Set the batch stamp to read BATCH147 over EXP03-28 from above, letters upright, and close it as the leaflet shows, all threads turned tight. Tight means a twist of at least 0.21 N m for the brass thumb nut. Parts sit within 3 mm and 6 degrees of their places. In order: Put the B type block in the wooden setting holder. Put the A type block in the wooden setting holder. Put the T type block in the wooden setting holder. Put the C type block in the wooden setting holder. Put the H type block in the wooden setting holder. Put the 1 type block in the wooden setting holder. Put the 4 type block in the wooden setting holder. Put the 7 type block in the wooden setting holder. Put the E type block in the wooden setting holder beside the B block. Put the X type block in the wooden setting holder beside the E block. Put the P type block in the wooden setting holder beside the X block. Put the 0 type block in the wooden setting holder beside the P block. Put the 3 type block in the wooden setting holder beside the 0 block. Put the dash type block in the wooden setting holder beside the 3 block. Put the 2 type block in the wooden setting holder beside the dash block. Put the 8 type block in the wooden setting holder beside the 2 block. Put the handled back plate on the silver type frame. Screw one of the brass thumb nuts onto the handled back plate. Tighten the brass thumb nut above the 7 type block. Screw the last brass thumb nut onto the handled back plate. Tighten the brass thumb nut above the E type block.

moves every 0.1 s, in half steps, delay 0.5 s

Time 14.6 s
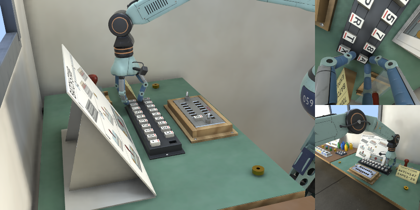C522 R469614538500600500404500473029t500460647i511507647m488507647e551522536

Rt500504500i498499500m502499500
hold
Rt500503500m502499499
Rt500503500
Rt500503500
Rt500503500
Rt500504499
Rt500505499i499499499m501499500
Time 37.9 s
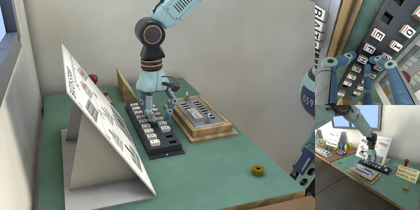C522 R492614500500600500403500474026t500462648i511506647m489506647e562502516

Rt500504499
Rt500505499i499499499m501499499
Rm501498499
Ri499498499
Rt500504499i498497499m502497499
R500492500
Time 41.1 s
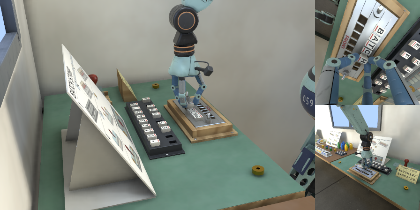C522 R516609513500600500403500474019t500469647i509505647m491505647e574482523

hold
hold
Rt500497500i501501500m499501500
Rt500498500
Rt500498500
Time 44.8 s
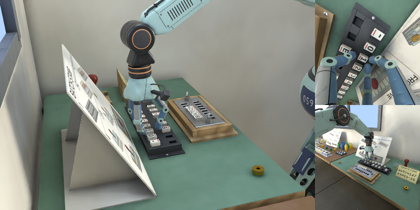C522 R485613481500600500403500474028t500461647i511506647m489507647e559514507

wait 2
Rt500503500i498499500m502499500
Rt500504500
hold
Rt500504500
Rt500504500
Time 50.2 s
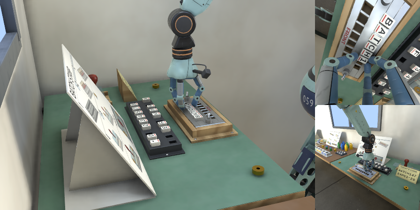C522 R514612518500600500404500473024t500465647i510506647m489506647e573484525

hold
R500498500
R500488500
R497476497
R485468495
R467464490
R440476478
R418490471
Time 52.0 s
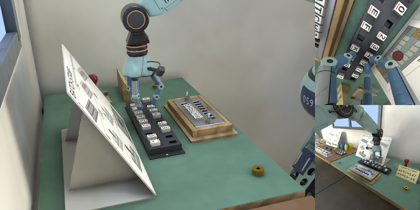C522 R481606506501600500404501473028t500461647i512507647m488507647e559505520

R500504500500502500500
hold
R500500500500500500500
hold
Rt500503500i499499500m502499500
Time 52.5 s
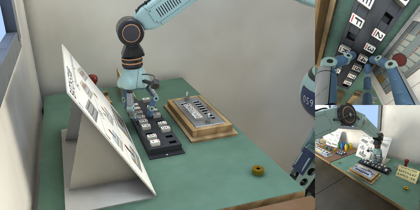C522 R478614505500600500404500473028t500461647i512507647m488507647e556514519

Rt500502500
Rt500502500i498499500
Rt500502500m502499499
Ri498499499m502499499
Rt500502500
Rt500502501
Rt500502500i499500500
Rt500503500
Rt500504500
hold
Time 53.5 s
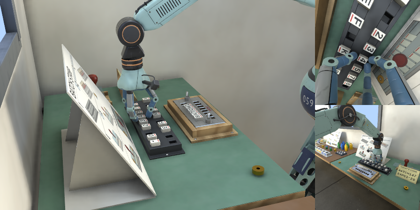C522 R478614505500600500404500474023t500464647i510506647m490505647e556514519

Rt500504500
Rt500505499i499499500
Ri499498500m501498500
R500492500t500505499i499497500
R500484500i499497499m500497500
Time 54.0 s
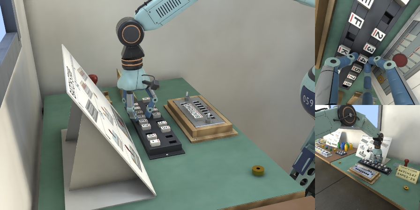C522 R478614505500600500404500474019t500468648i509506647m491506647e556514519

R500476500i500497499m501497499
R503468503
R514460506
R529458514
R554470527
R574484535
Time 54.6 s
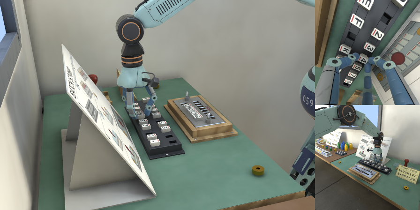C522 R478611505500600500404500474019t500469648i508506647m491506647e556513519

R584492540
R587498543
R583500542
R576502537
R561508529
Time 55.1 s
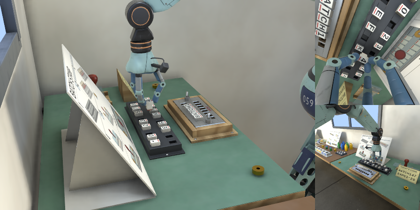C522 R487603510500600500404500474019t500469648i509506647m491506647e562500521

R541512519
R521508511
hold
hold
hold
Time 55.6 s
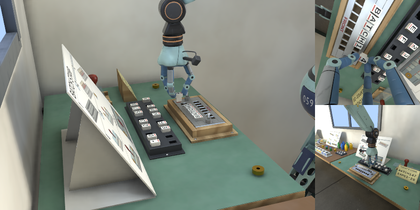C522 R511603521499600500404499474019t500469648i509505647m491506647e575481527

R500512500
R500522500
R500524500
R500520500
R500518500
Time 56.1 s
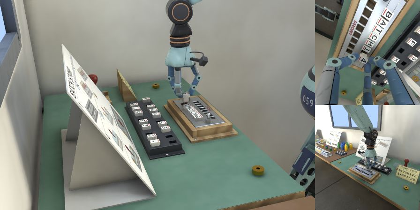C522 R513604522500600500404500474019t500469648i509505647m491506647e576480527

R500518500
R500514500
R500508500
hold
hold
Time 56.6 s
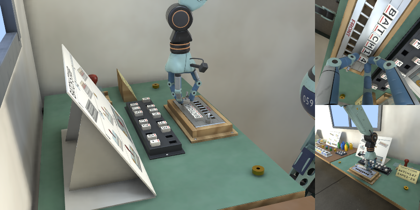C522 R513609522500600500404500474019t500469648i509505647m491506647e573483527

hold
Rt500498499i501501500m499501500
hold
hold
Rt500497500i502501500m498500500
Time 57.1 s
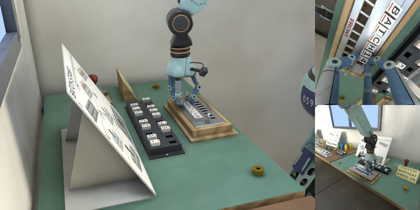C522 R513611522500600500404500474019t500469648i509506647m491506647e572484527

Rt500496500i501500500m499500500
Rm499500500
Rt500497500i501500500m499500500
Rt500497500
Rm499501500
hold
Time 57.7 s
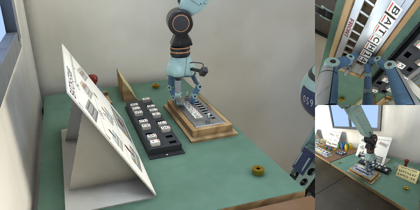C522 R513611522500600500404500474022t500466647i510507647m490506647e572484527

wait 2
R500488500t500500499
R497476500
R483466502
R463466501
R435478499
R412492498
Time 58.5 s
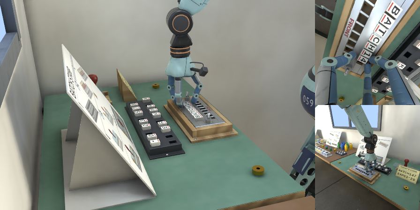C522 R513611522500600500404500474028t500461647i511507647m489507647e572484527

R398498497
R397500498
R401506497
R411514496
R439528498
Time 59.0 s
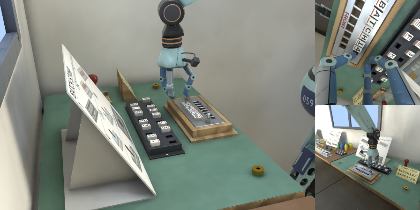C522 R502604522500600500404500474028t500461646i511507647m489507647e569488527

R466538501
R486536499
R496530498
R500520500
R500512500
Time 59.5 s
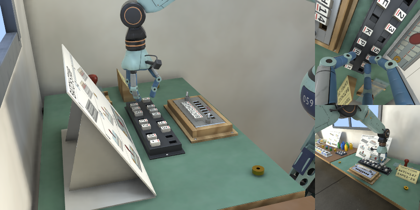C522 R478605522501600500404501474028t500461646i511507647m489507647e557507527

hold
hold
hold
Rt500501501i499499500m501499500
hold
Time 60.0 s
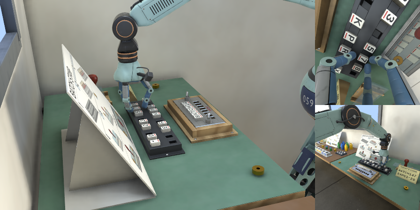C522 R474614522500600500404500474028t500461646i511507647m489507647e553517527

hold
Rt500502501i498499500m501499500
Rm502499500
Rt500503500
Rt500504500
hold
Rt500504500
Rt500504500
Rt500504499
Rt500505499i499499499m500499499
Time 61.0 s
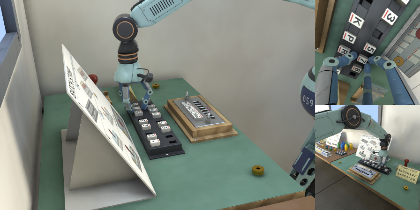C522 R474614522500600500404500474023t500463648i509505647m491506647e553517527

Rt500505499m500498499
R500492500t500505499i500498499m500497499
R500484500i500497499m501497499
R500476500i499497499
R503468500m501497499
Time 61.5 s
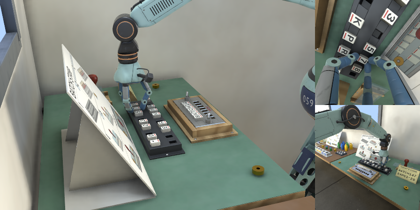C522 R474614522500600500404500474020t500468648i509506647m491506647e553517527

R515460502i499497499
R532458506
R559468509
R580484512
R591494512
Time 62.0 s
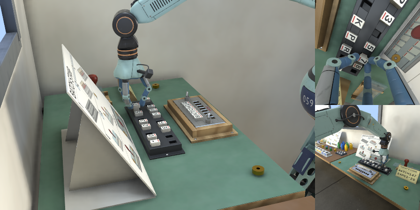C522 R474610522500600500404500474019t500469648i509506647m491506647e554515527

R594498513
R591500512
R583502512
R565508509
R545512505
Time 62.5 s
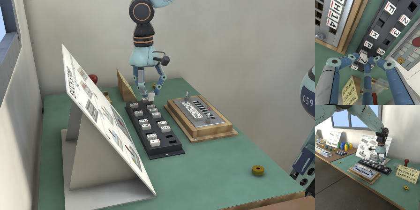C522 R488602524499600500404499474019t500469648i509506647m491506647e562497528

R522508504
R507502502
hold
hold
R499512499500498500500
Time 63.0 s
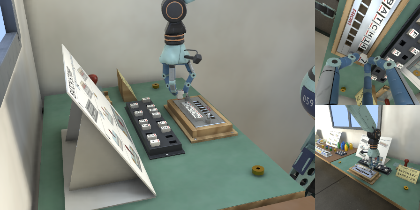C522 R510603527499600500404499474019t500469648i509506647m491506647e574482529

R500524497500496500500
R501526499
R500520500
R500518500
R500518500
R500514500
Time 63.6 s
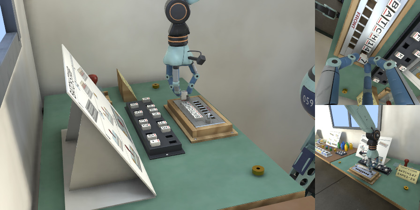C522 R512606527500600500404500473019t500469648i509506647m491506647e574482529

R500508500
hold
hold
hold
Rt500498499i501501500m499501500
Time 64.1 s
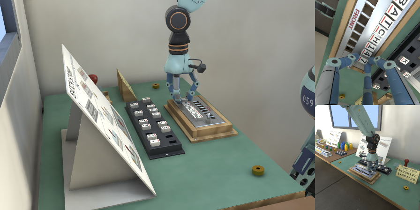C522 R512611527500600500404500472019t500469648i509506647m491506647e572484529

hold
hold
Rt500497500i502500500m498500500
Rt500496500i501500500m499500500
Rt500496501
Rt500496500
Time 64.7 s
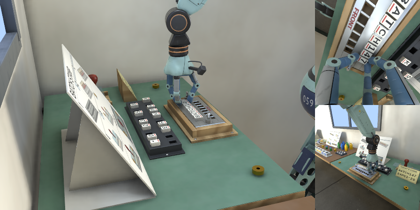C522 R512612527500600500404500472021t500467647i509506647m490506647e571485529

Rt500496500
hold
Rt500496500
hold
hold
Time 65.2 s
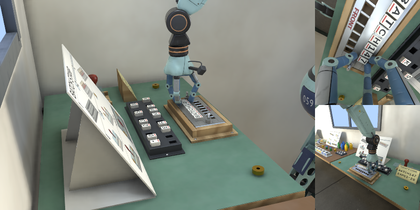C522 R512612527500600500404500472025t500463647i510506647m489506647e571485529

R500488500
R499474499500502500500
R496466487500510500500t500501500
R495464470500522500500t500502500i501500500
R490476453500536500500m499500500
R485488438500548500500
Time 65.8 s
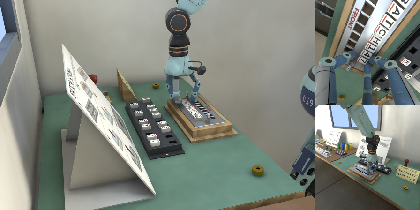C522 R512611527500600500404500472029t500458647i510506647m489506647e571485529

R485496435499552499500t500501500
R484498434499552499500i501500500
R485500433500552500500
R485500433499552501500
R487500434499552501500
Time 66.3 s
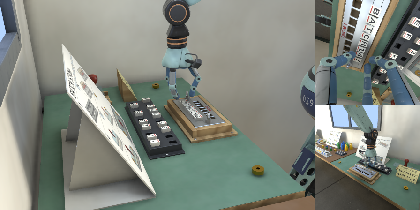C522 R510604517500600500400500498028t500459647i511506647m489506647e574482525

R485502435500552500500
R485508438500548500500
R488514441499540501500
R491520457499524501500
R495522480
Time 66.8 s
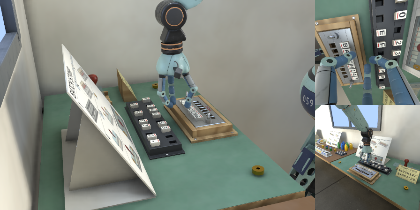C522 R506603500500600500409500542029t500460647i512506647m488506647e572486518

R499514493
hold
R500500500
hold
Rt500511500i508505500m498501500
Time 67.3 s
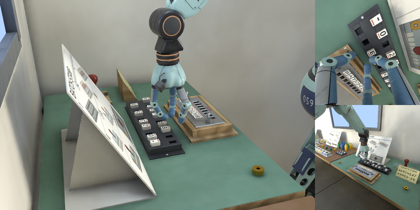C522 R503608486500600500429500570029t500460647i512506647m488506647e569494510

Rt500514501i507505499
Rt500514501i507505499
Rt500516499i510506500
Ri511506501
Ri512506501
Ri509505501
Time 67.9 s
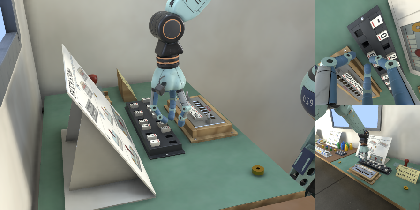C522 R503608486500600500429500570028t500465647i515508647m488507647e569494510

Ri505503500
hold
hold
R500508500
R499516501
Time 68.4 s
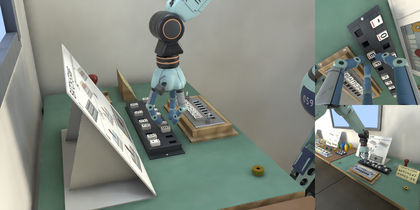C522 R503608486500600500429500570026t500484647i527516647m487507647e569494510

R497522500
R500524500
R501518499
R500508500
R500504500
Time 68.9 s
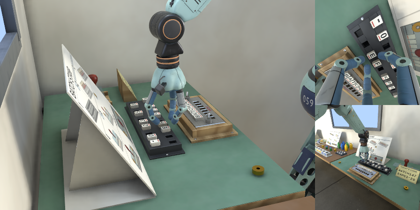C522 R503609486500600500429500570030t500484647i532519647m487507647e568495509

hold
hold
hold
Rt500503500i498499501m502499500
hold
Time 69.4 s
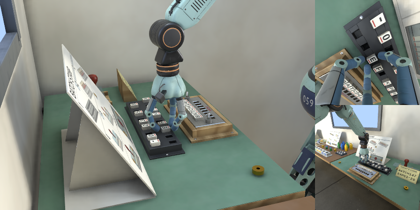C522 R503614486500600500429500570030t500484647i532519647m487507647e567497509

Rm502499500
Rt500503500i497498500m502499500
Rt500503500i497498500m502499500
Ri497498500m502499500
Ri497498500m502499500
Rt500501500i496498500
Rt500502500i496498499
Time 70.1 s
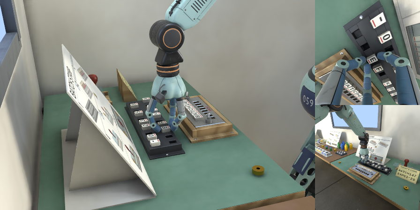C522 R503614486500600500429500570025t500487646i530518648m488506647e567497509

Rt500503500m502499499
Rm503499499
Rt500503499m505499498
R500498500t500502498
R500492500
R500484500
R500476500
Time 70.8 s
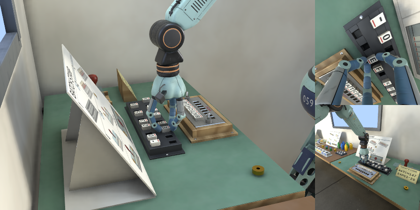C522 R503614486500600500429500570019t500490647i527516648m490505647e567497509

R501468501
R514462506
R530460513
R554472522
R573484528
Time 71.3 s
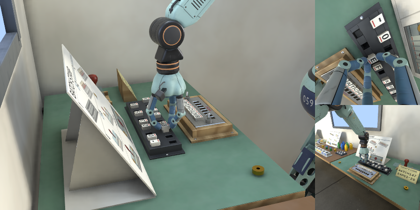C522 R503611486500600500429500570018t500491646i528517648m492505646e568496509

R583494533
R584498535
R580502533
R573504528
R558506523
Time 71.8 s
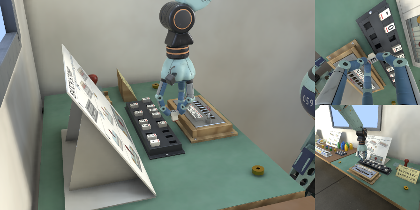C522 R514602490499600500429500570018t500491646i528517648m492505646e577483513

R539510516
R521510508
hold
hold
hold
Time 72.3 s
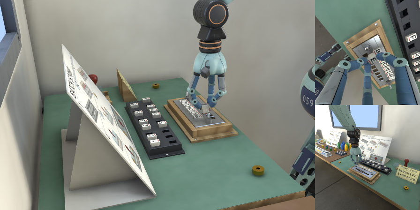C522 R534603498499600500429499570018t500491646i528517648m492505646e586474516

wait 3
R499510499500504500500
R499520499501508501500
R499524499
R500522500
R500518500
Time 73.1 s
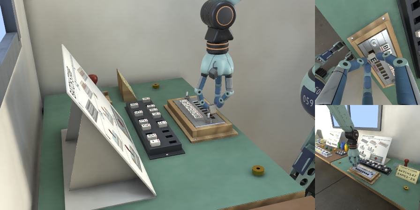C522 R537604500500600500429500570018t500491646i528517648m492505646e587472517

R500516500
R500514500
R500510500
hold
hold
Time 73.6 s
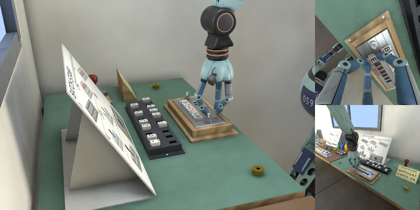C522 R537609499499600501431499573018t500491646i528516648m492505646e585475516

hold
Rt500497500i503502500m498501500
hold
hold
Rt500497500i504502500m498502500
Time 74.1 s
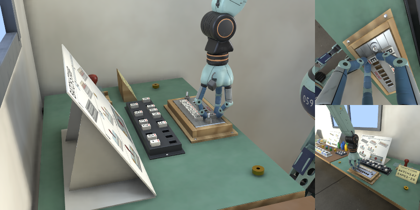C522 R537612499499600501431499573018t500491646i528516648m492505646e583476515

Rt500497500
Ri505503501m498501500
Rm498501500
hold
hold
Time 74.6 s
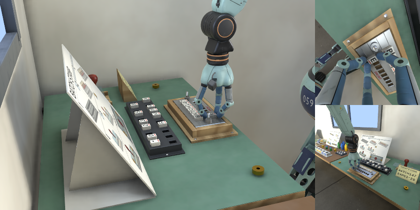C522 R537612499499600501431499573022t500488646i529517647m491505646e583476515

R497488500i504503501
R496474501
R487466512i502501500
R473464527i499499499m499500500
R448474547i499499499
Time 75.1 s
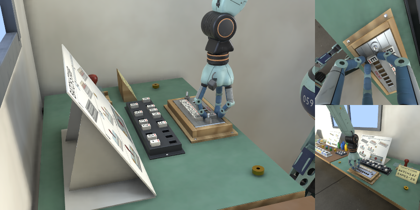C522 R537612499499600501431499573027t500485646i530518647m488507646e583476515

R428488564500498500500
R419498572i500500499
R418500573500498500500
R419500572500498500500
R418500573
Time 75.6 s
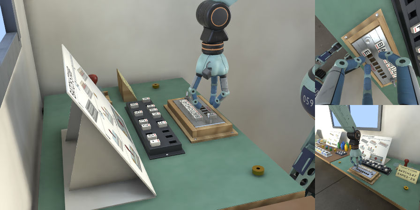C522 R531603505499600500431499573029t500485646i533519647m487507646e585474519

R419500572500498500500
R418502573
R420506569501498501500
R427514562
R451528544
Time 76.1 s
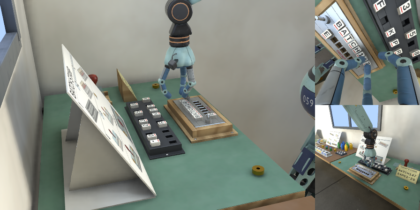C522 R511603523500600500430500571029t500485646i533519647m487507646e576480527

R473538524
R490536509
R497530503
R500520500
R501510499500500500500
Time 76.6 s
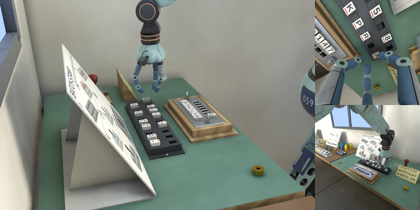C522 R490605541500600500429500570029t500485646i533519647m487507646e564494536

R501504499
hold
hold
R501500499
R503500497
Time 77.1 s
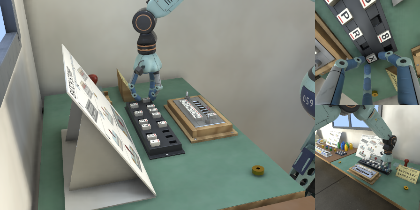C522 R487613543500600500429500570029t500485646i533519647m487507646e559502538

hold
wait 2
Rt500503500i498499501m502499500
hold
Rm502499500
Rt500503500i497498500m502499500
